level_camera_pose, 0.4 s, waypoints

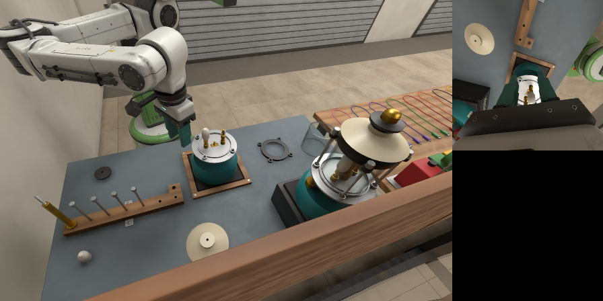R -110 400 402, 1 100 0, -75 0 66, 40. Base. Camera 637, 3 75 67, 100 -4 0
R472600351501600500425500566040 B500500500

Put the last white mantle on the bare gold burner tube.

R444614322500600500425500566040
